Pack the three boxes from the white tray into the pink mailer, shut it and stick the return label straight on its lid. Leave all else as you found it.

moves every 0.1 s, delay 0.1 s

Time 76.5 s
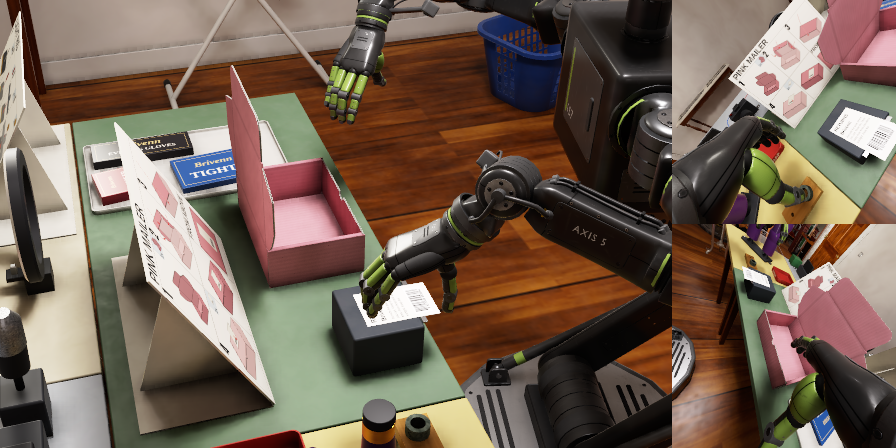C535 R514702630500600500458500409096t516465608i521628610m504626612r487627609l471617592e573673702 L526697483500600500599500488079t515501624i521406626m504406625r488405622l472405607e616662443

Rt499499499i500501498
Rl499503496
B501497502
B504489506
B509480512
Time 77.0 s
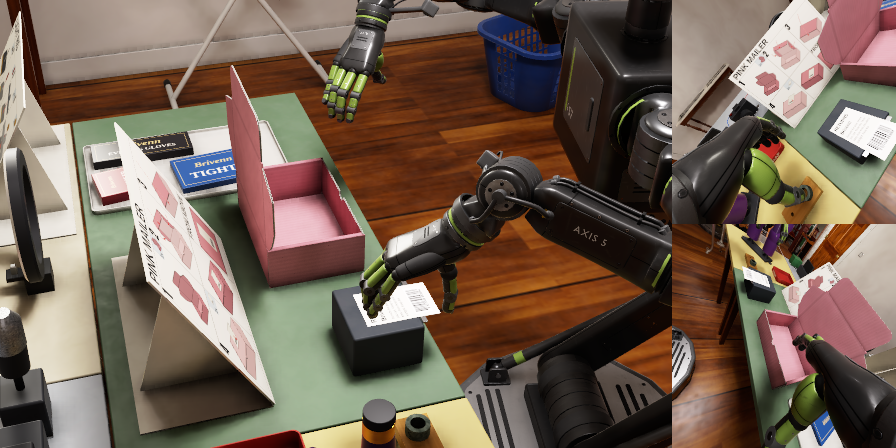C535 R513701630500600500459500409096t515464607i521630607m504630608r487631605l470623586e573673702 L526697483500600500599500489079t515501624i521406626m504406625r488405622l472405607e616662444

L499498504499500500500 B513470518
B517461523
B521454528
B524448531
B525444534
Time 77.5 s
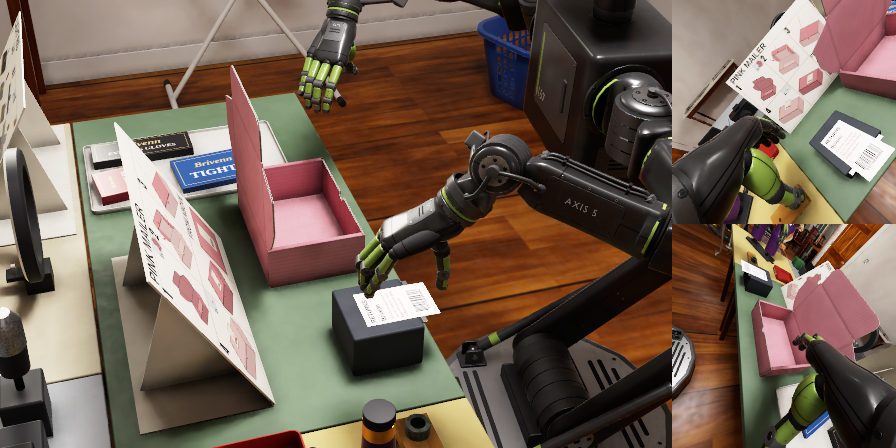C535 R499702640500600500466500406096t515464607i521630607m504630608r487631605l470623586e556673715 L524696495500600500600500497079t515501624i521406626m504406625r488405622l472405607e617662460

B527441536
B528439537
B528439537
B527440537
L500500500 B526443535
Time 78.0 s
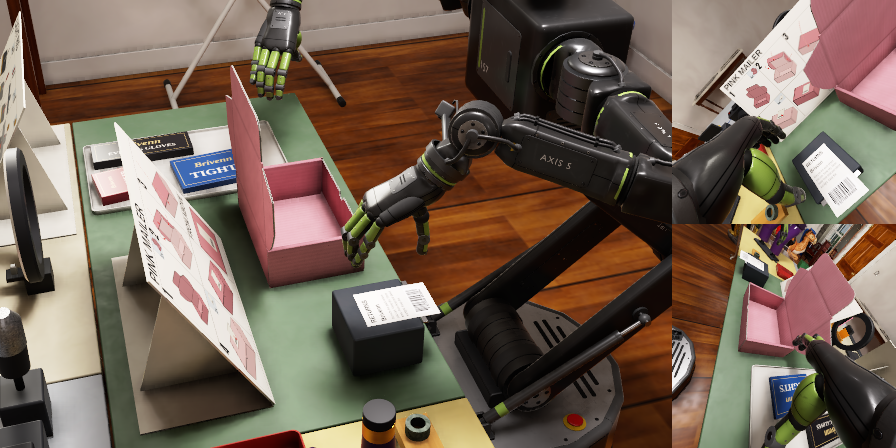C535 R471702655500600500481500402096t515464607i521630607m504630608r487631605l470623586e512673739 L518696515500600500599500512079t515501624i521406626m504406625r488405622l472405607e615662498

B524447532
B521453528
B517460524
B514468519
B510477514
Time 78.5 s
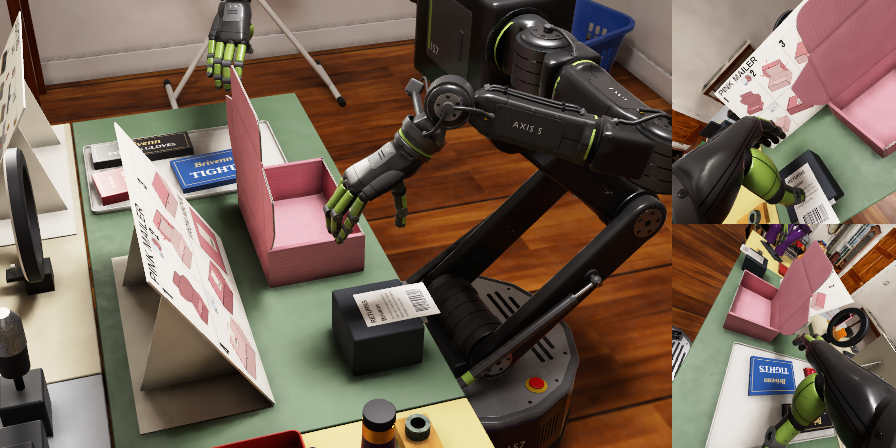C535 R452702662500600500490500400096t515464607i521630607m504630608r487631605l470623586e488673749 L513696528500600499598500521079t515501624i521406626m504406625r488405622l472405607e611662518

B506487509
hold
hold
hold
hold
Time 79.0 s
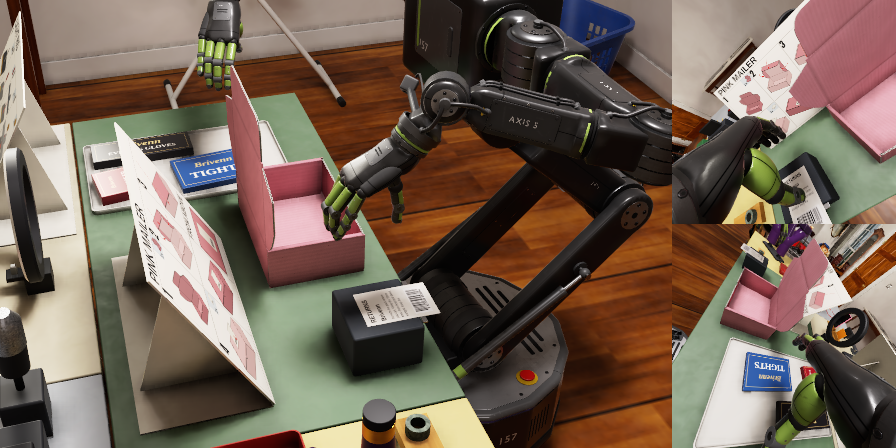C535 R449702662500600500493500400096t515464607i521630607m504630608r487631605l470623586e480673751 L512697529500600500597500524079t515501624i521406626m504406625r488405622l472405607e610662524

hold
hold
hold
hold
R499507494500496500500t500502502i500497503m500498502r500497503l501498503
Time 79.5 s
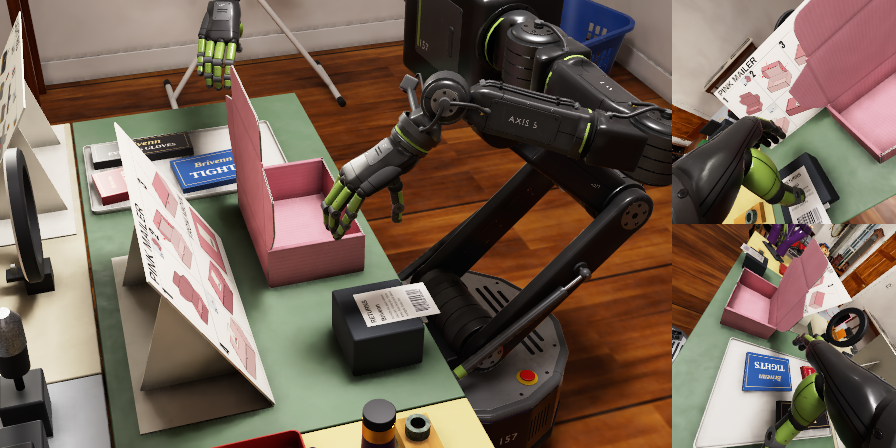C535 R449702663500600500493500400096t515464607i521630607m504630608r487631605l470623585e480673751 L512697529500600500597500524079t515501624i521406626m504406625r488405622l472405607e610662524

R496517487500492500500t500509508i500487510m500488510r500487510l502495506
R493530477500486500500t500512509
R490540470500481500500t500508507i500498501m500500499r500494504l501496504
R489545466500478500500t500509505i500496502m500499499r500497502l501496504
R490543467500479500500t500498498i500498502m500497503
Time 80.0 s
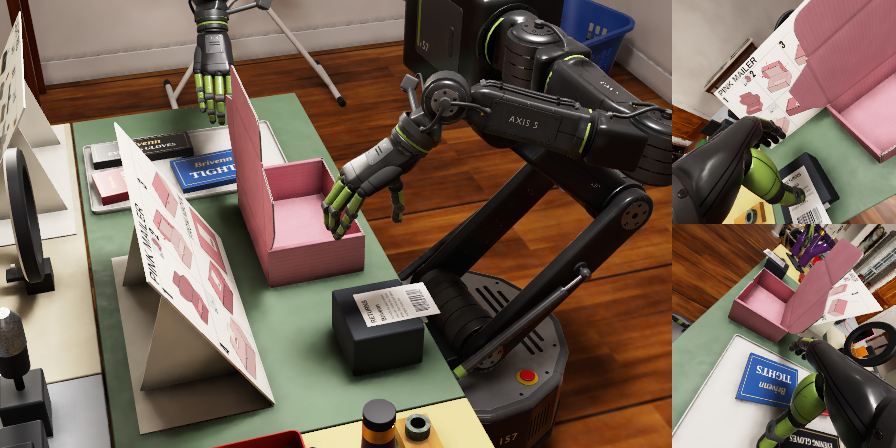C535 R445719650500600500521500402096t515476617i521620615m504623614r487619614l472617592e471683737 L512697529500600500597500524079t515501624i521406626m504406625r488405622l472405607e610662524

R493533474499484501500t500498498m500497504
R496521484499489501500t500499499m500497503
R498510493t500504502i500496502m500497501
Rt500516506i500490504m500493502
Rt500502501i500499500m500499500
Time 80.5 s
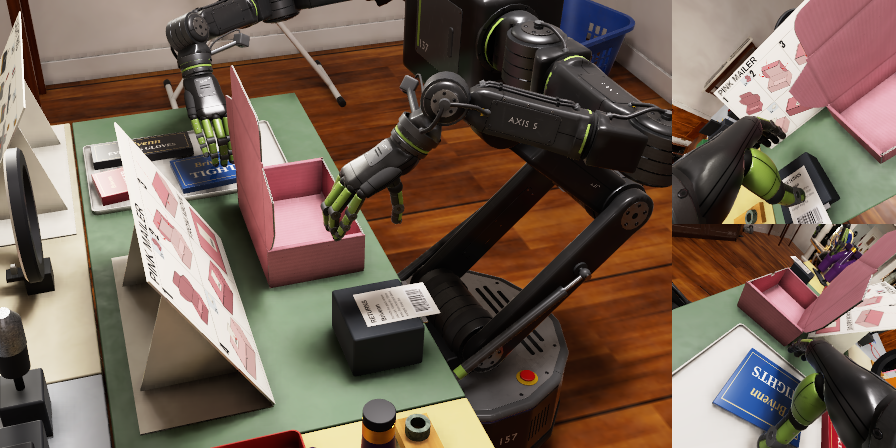C535 R443730641500600500538500407096t515478617i521615619m504617619r487618615l472615594e468689726 L512697529500600500597500524079t515501624i521406626m504406625r488405622l472405607e610662524

Rt500496499i500504498m500502500
Rt500492497
hold
R502500501
R503501502
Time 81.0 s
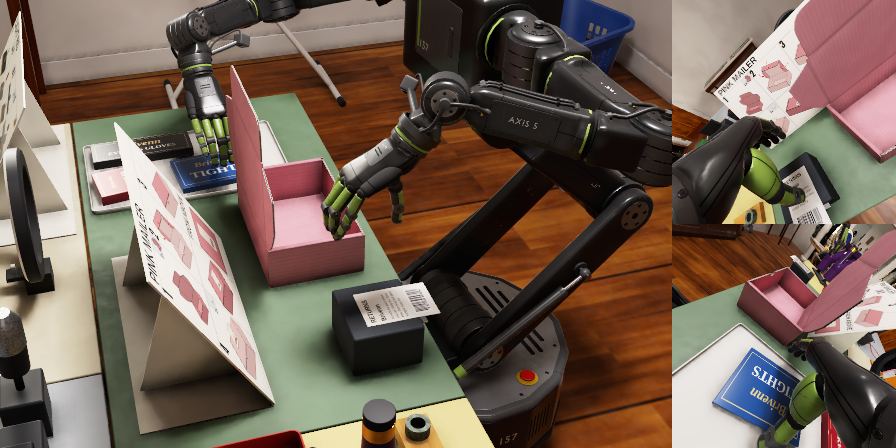C535 R443730642500600500538500407096t515477617i521616618m504618619r487618615l472615594e468689726 L512697529500600500597500524079t515501624i521406626m504406625r488405622l472405607e610662524

R504505503
R506510503
R506516503
R503522502e503505502
R501522501t500509505i500489506m500487506r500489507l500489508
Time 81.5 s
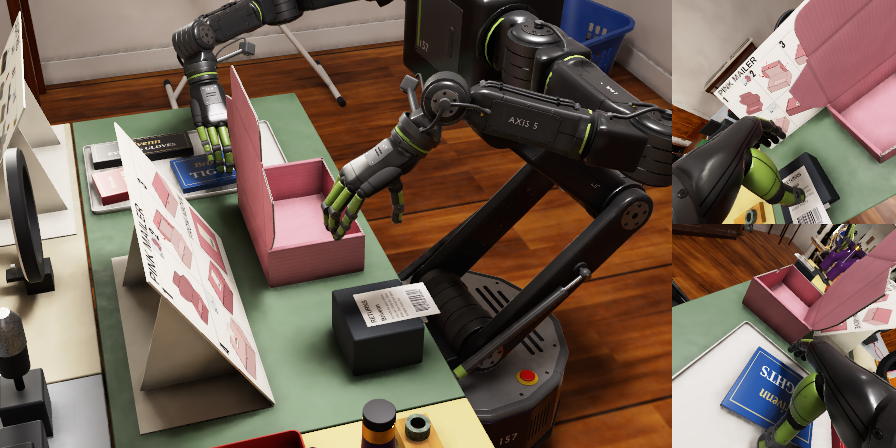C535 R445736643500600500538500407096t515477617i521616618m504618619r487618615l472615594e470691727 L512697529500600500597500524079t515501624i521406626m504406625r488405622l472405607e610662524

R500516501t500512506i500489506
R501510501t500510505i500489506m500488504r500488505l500490507
Rt500504502i500492503m500502500r500494501l500496502
Rt500504501i500500499m500502500r500499500
Rt501510502i500499499m500499500
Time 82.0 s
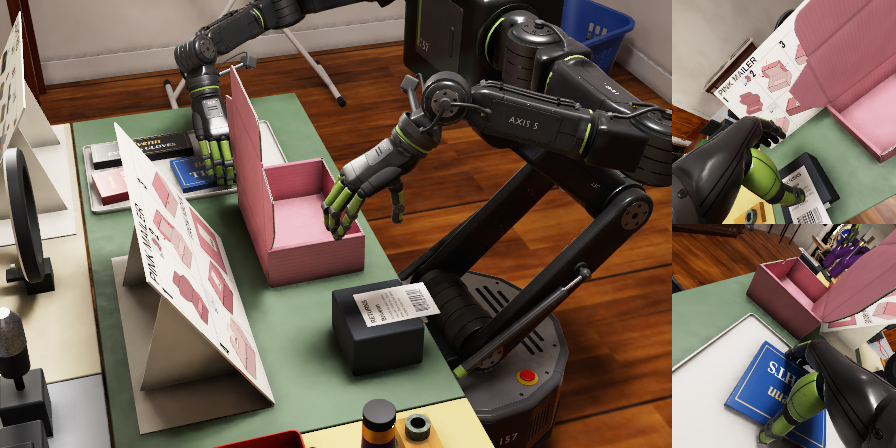C535 R445742642500600500538500407096t515483621i521606624m504608624r487605621l473602604e471693727 L512697529500600500597500524079t515501624i521406626m504406625r488405622l472405607e610662524

Rt501514503i500498500r500498500
Rt500511503i500495502m500496501r500497501
Ri500492503m500495501r500498501
Rr500495502
Rr501498501
Rt500511502i500494502r501497501l499503499
R500500502
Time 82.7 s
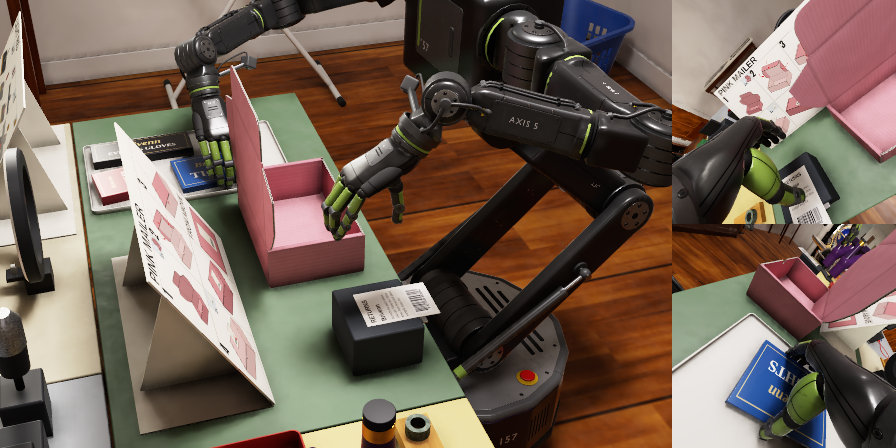C535 R445742642500600500538500407096t515487622i521608623m504607624r488607622l473600605e471693727 L512697529500600500597500524079t515501624i521406626m504406625r488405622l472405607e610662524

R500492501
R501484501500502500500t499508501i500492502m500495501
R505478500500508500500
R510478501500515500500t497507501r500496501
R513480500500522500500
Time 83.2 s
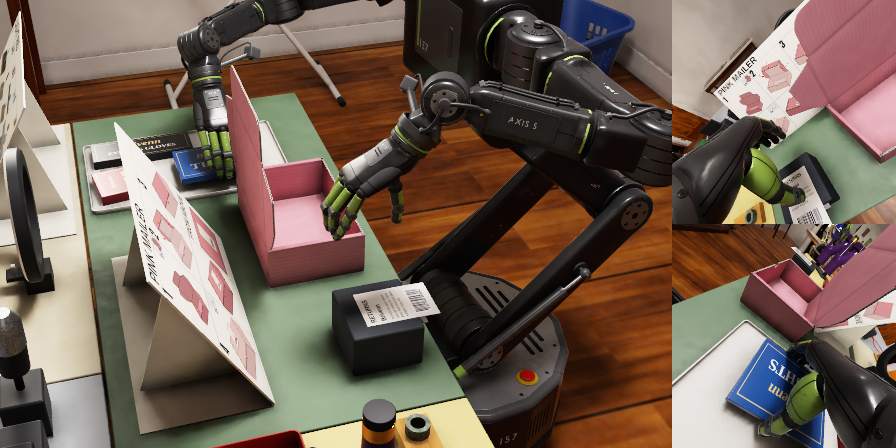C535 R447735643500600500526500404096t516489623i521608622m504608624r488607621l472602604e471690731 L512697529500600500597500524079t515501624i521406626m504406625r488405622l472405607e610662524

R515484500500527500500
R516487500500529500500
R517488500500530499500
R517488500500530499500
R517488500500530499500
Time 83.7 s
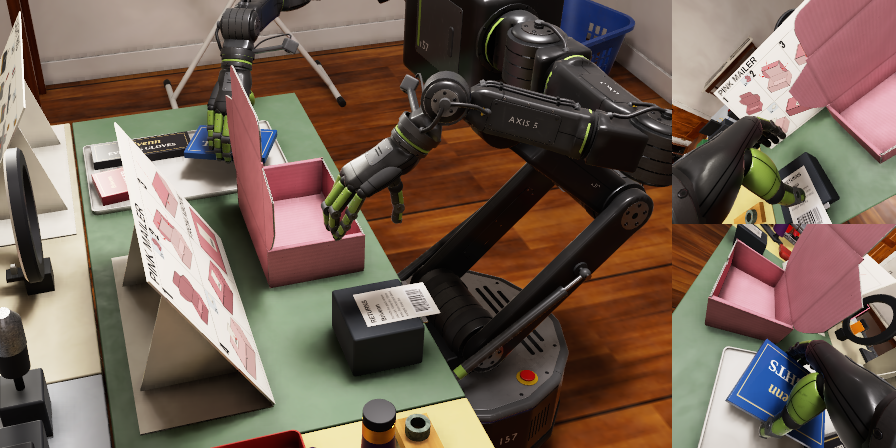C535 R454728642500600501479501402096t515488622i521608622m504607624r487607621l472602604e474687738 L512697529500600500597500524079t515501624i521406626m504406625r488405622l472405607e610662524

R516487500500530499500
R516487499500530500500
R516487499500530500500
R516487500500529500500t497508502i500493503
R516487500500529500500
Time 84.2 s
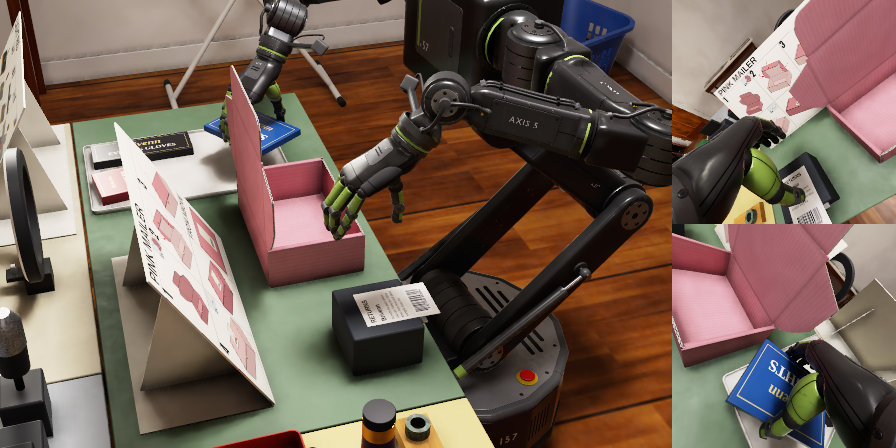C535 R463721642500600500430500428096t515487622i521607623m504607624r487607622l472602604e473689735 L512697529500600500597500524079t515501624i521406626m504406625r488405622l472405607e610662524

R516488498500529499500
R516490491500525499500e484502454
R516492482501520499500t501511502i500495501m500498500e482492447
R516495469501514500500e482482440
R517498457501508500500e484474437
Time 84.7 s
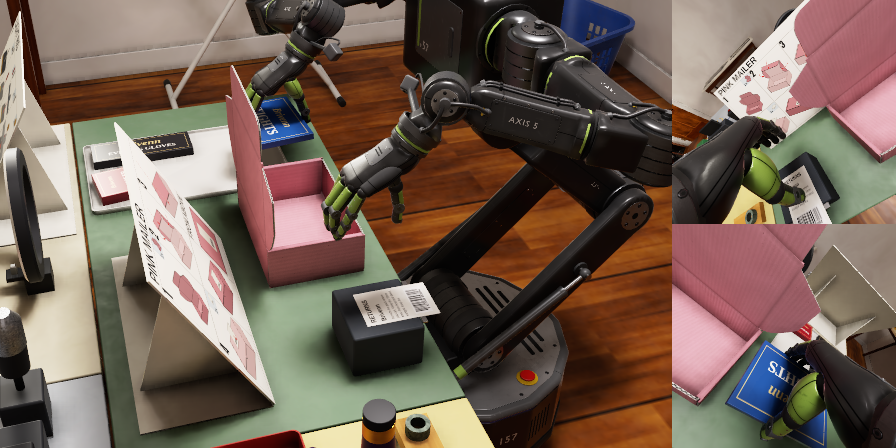C535 R472716636500600499406500466096t514488622i521608623m504607624r487607622l472602604e465691714 L512697529500600500597500524079t515501624i521406626m504406625r488405622l472405607e610662524

R517500449t498507501i500492502m500495501e489468437
R516501444e495462438
R516502443e502457439
R516502444e509457441
R515502444e516474444
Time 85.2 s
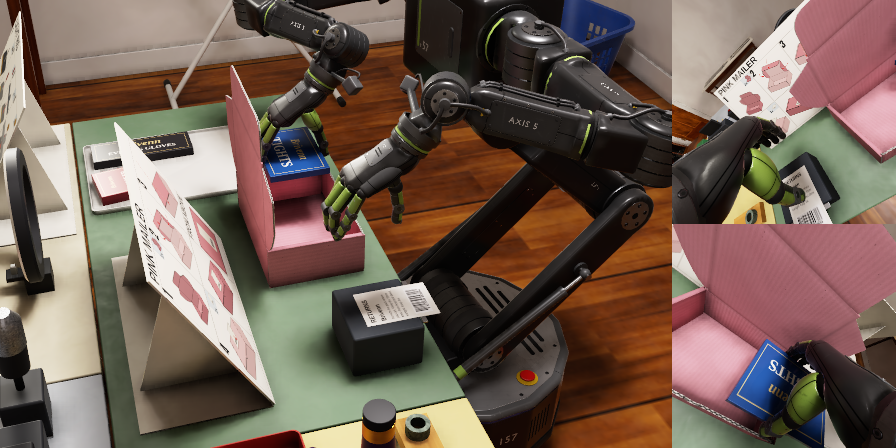C535 R481717606500600500404500471096t515489623i521608622m504608624r487607621l472602604e462673680 L512697529500600500597500524079t515501624i521406626m504406625r488405622l472405607e610662524

R514502446e520494450
R511501459e519500461
R508500474499500500500
R504499488
hold
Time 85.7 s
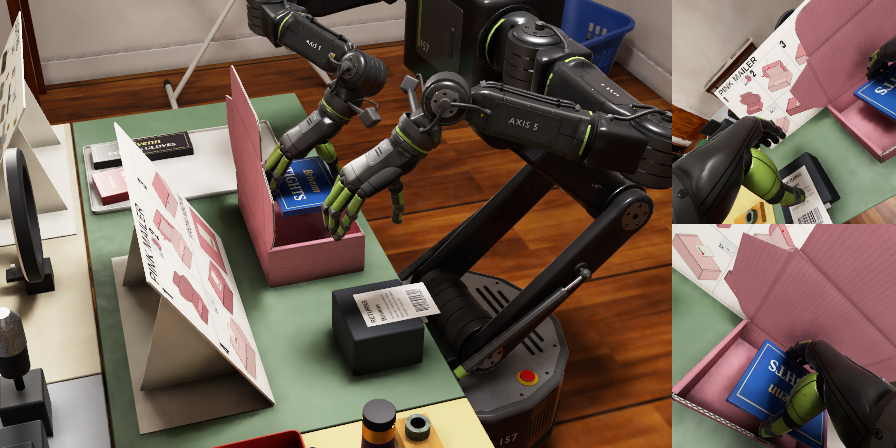C535 R487719584500600500404500471096t515488623i521608622m504608624r487607621l472602604e470666657 L512697529500600500597500524079t515501624i521406626m504406625r488405622l472405607e610662524

R500499501
hold
R500500501
R497506500
R494513500
R494522500
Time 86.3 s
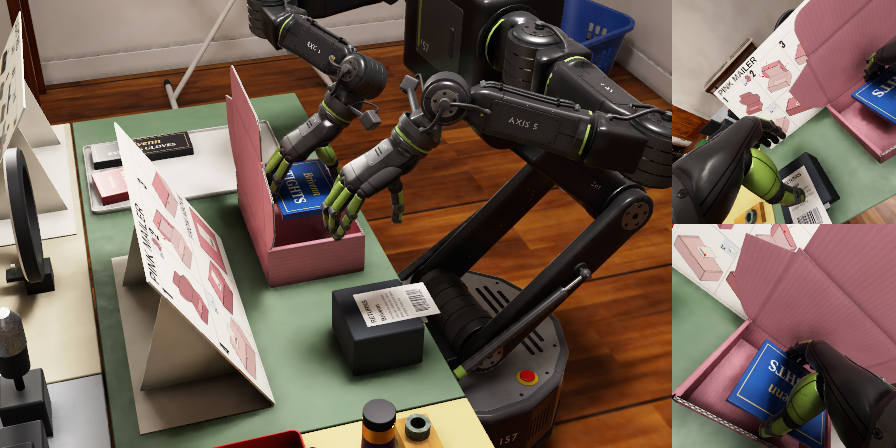C535 R486720583500600500404500471096t515488623i521608622m504608624r487607621l472602604e471667657 L512697529500600500597500524079t515501624i521406626m504406625r488405622l472405607e610662524

R495529500e503528501
R497533500e505536502
R499534501e507537503
R500528501e508534503
R500520501e508528502
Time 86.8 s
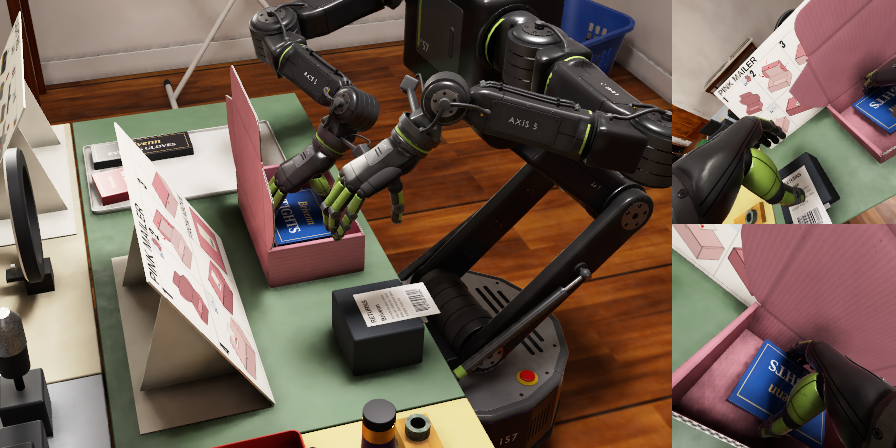C535 R484738583500600500404500471096t515488623i521608622m504608624r487607621l472602604e473685659 L512697529500600500597500524079t515501624i521406626m504406625r488405622l472405607e610662524

R501512501
R501506501t498505501i500494502m501496501
R501503501t499502501i500498501m500499501r500499500
Rt500499500i500501499m500501499r500501499l500501499
Rt500498500i500503498m500504498r500504498l500503498
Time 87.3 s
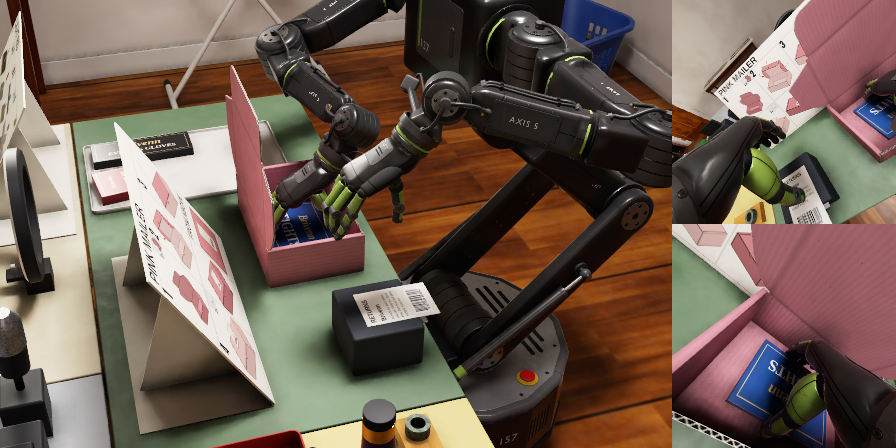C535 R484742583499600500404499471096t515487622i521608622m504608624r487607621l472602604e474689659 L512697529500600500597500524079t515501624i521406626m504406625r488405622l472405607e610662524

Rt501497500i500505497m500506497r500505497l500506496
R500502502t500490495i500510494m500509495r500507496l500507496
Rt500493496i500507496m500509495r500503499
Rt500498498i500501499
Ri500495503m500502499
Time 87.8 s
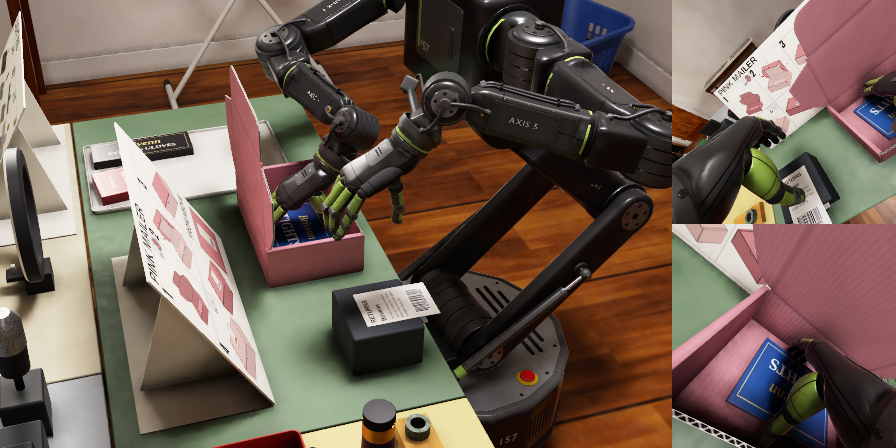C535 R484743583500600500404500471096t515478619i521618617m504616619r487615617l472610599e474690659 L512697529500600500597500524079t515501624i521406626m504406625r488405622l472405607e610662524

Rt500502500i500496503m500497503r500499500
Ri500497502
Ri500501500m501500500l500501499
Rt500506502i500499500m500499499
Rt500511504i500496502m500498500
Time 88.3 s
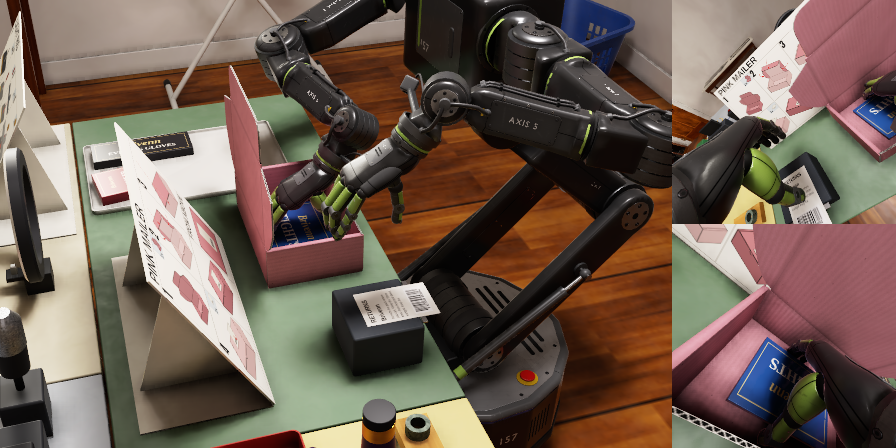C535 R484743583500600500404500471096t515481619i521614619m504616620r487613618l472610598e474689659 L512697529500600500597500524079t515501624i521406626m504406625r488405622l472405607e610662524

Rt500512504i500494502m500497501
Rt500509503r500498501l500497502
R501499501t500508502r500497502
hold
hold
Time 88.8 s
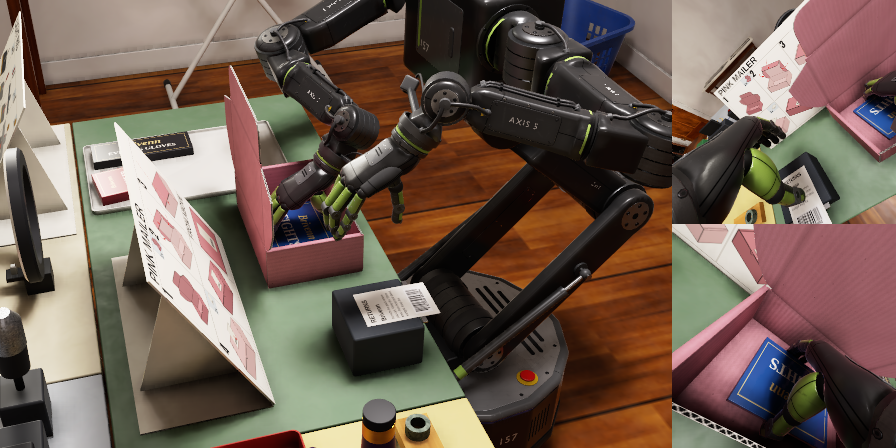C535 R484743583500600500404500471096t515489622i521611620m504614620r487611620l472608599e474689659 L512697529500600500597500524079t515501624i521406626m504406625r488405622l472405607e610662524

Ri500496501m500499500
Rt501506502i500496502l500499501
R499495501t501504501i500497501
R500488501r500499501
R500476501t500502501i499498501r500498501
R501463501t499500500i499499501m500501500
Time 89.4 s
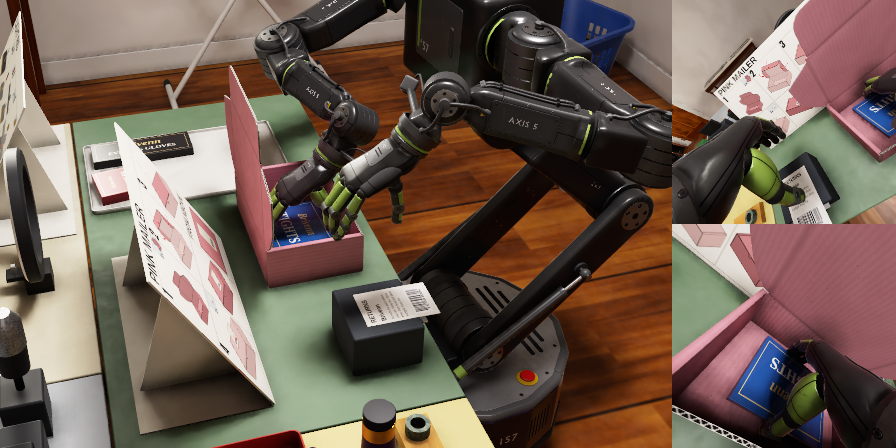C535 R484740583500600500404500471096t516489622i521611620m504613620r487611620l472607600e474689659 L512697529500600500597500524079t515501624i521406626m504406625r488405622l472405607e610662524

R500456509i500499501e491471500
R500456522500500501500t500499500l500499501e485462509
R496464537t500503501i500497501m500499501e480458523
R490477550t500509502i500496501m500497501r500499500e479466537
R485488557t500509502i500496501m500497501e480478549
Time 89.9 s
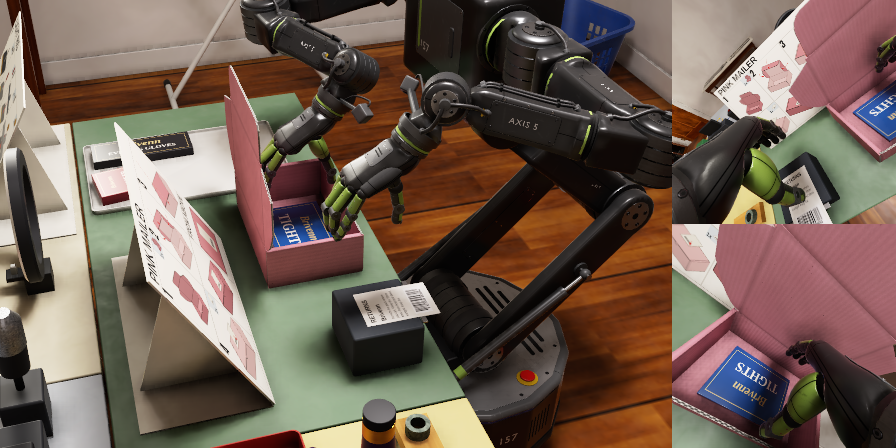C535 R483719594499600499404499471096t515489623i521609622m504613621r487609621l472606601e467673664 L512697529500600500597500524079t515501624i521406626m504406625r488405622l472405607e610662524

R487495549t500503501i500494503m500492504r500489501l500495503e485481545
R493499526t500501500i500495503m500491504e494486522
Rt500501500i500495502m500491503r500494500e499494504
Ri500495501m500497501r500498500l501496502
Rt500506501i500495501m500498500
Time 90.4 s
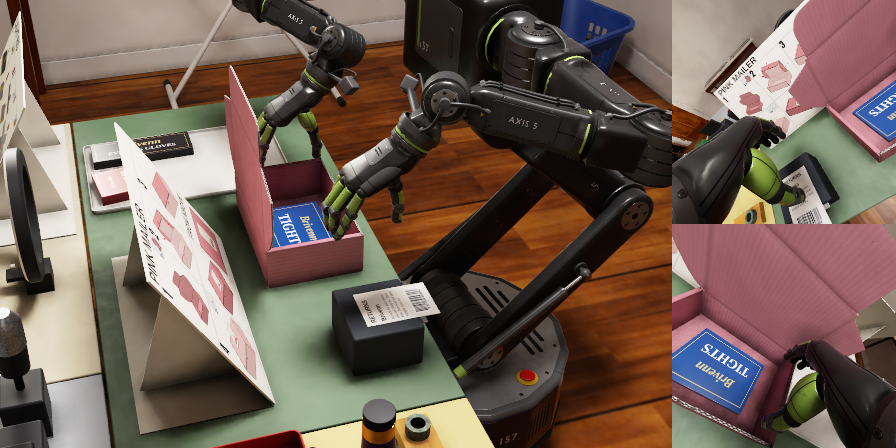C535 R478717610500600499404499471090t515496624i521601625m504602625r488598621l472601604e461664681 L512697529500600500597500524079t515501624i521406626m504406625r488405622l472405607e610662524

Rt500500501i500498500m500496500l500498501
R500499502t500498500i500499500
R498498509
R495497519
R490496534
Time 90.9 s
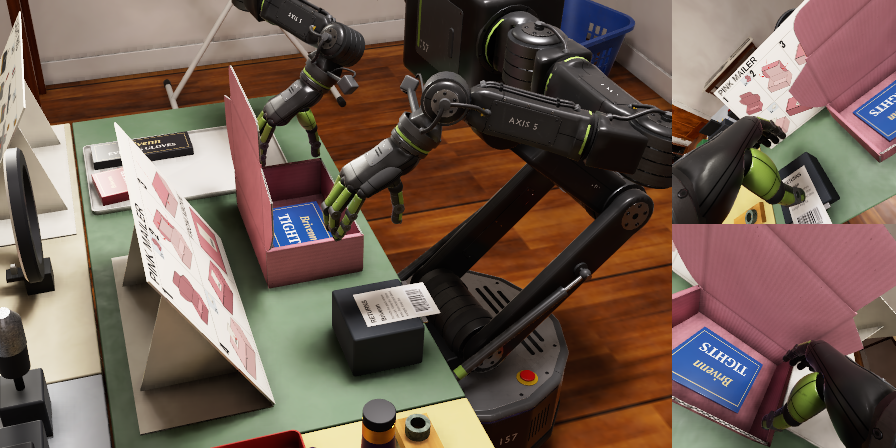C535 R478717612500600500404500471086t515496624i521597625m504598625r488598622l472598605e461664682 L512697529500600500597500524079t515501624i521406626m504406625r488405622l472405607e610662524

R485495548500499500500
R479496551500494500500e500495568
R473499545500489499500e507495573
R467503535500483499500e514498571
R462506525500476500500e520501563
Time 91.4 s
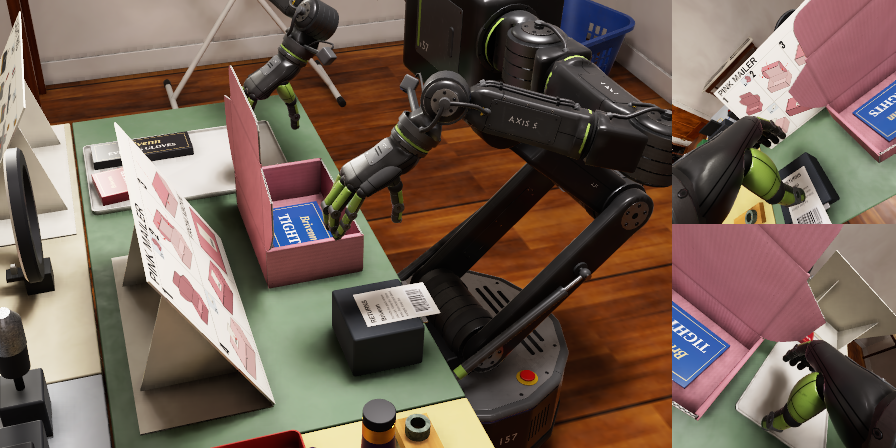C535 R466716635500600500408500460087t515496624i521597625m504598625r488598622l472598605e460663712 L512697529500600500597500524079t515501624i521406626m504406625r488405622l472405607e610662524

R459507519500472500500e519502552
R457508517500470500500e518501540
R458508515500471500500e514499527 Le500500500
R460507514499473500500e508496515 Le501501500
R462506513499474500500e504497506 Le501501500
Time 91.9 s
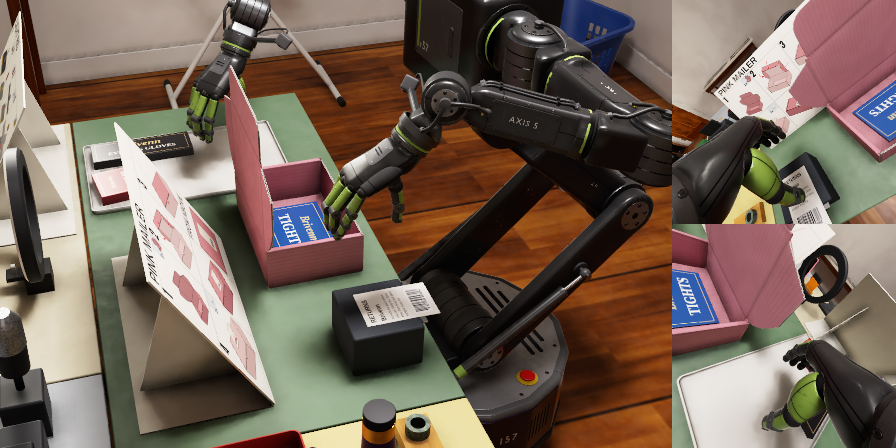C535 R444721644501600501441501420087t515496624i521597625m504598625r488598622l472598605e469663738 L512697529500600500597500524079t515501624i521406626m504406625r488405622l472405607e610662524

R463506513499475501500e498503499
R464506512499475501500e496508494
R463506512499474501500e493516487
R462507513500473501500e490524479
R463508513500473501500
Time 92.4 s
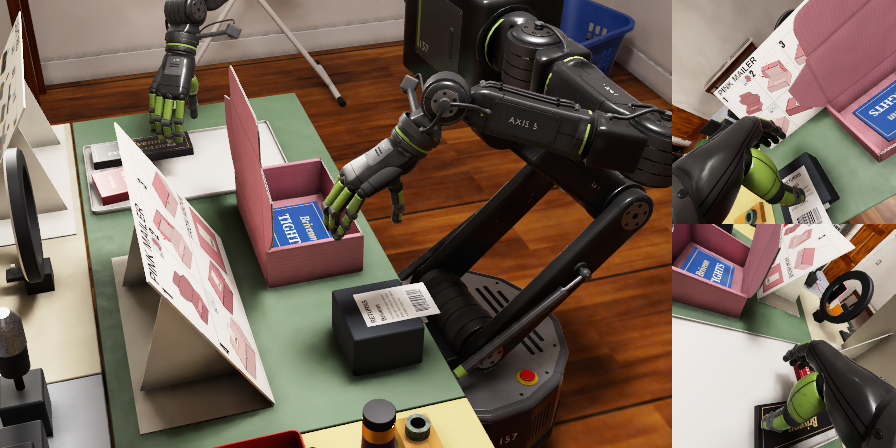C535 R423725651501600500484500401087t515496624i521597625m504598625r488598622l472598605e468666736 L512697529500600500597500524079t515501624i521406626m504406625r488405622l472405607e610662524

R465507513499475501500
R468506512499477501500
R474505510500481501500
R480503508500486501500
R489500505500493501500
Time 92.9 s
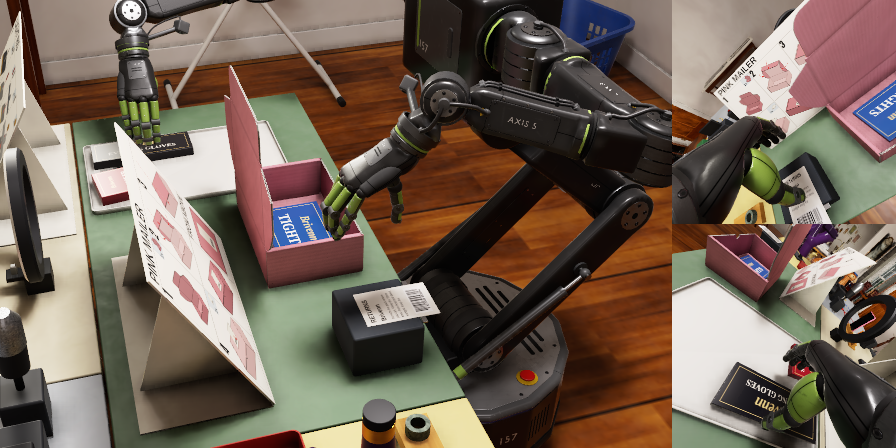C535 R407729657501600500525499403087t515496624i521597625m504598625r488598622l472598605e462674717 L512697529500600500597500524079t515501624i521406626m504406625r488405622l472405607e610662524

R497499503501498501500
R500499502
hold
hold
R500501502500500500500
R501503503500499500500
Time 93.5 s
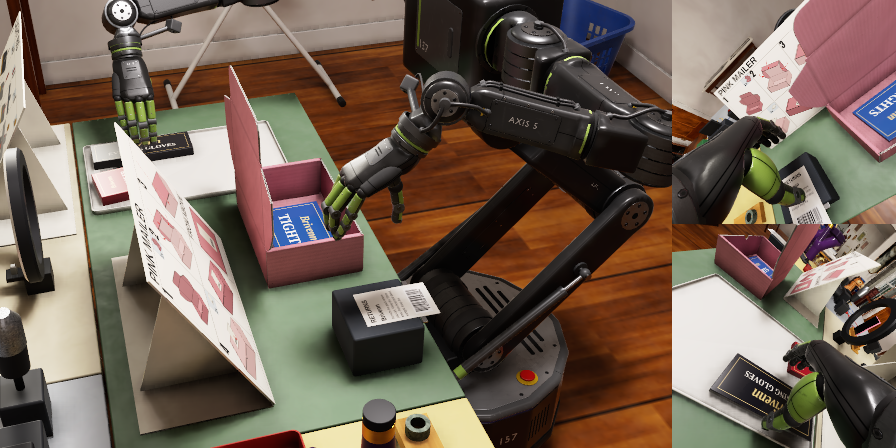C535 R405729658500600500529500404087t515496624i521597625m504598625r488598622l472598605e460673711 L512697529500600500597500524079t515501624i521406626m504406625r488405622l472405607e610662524

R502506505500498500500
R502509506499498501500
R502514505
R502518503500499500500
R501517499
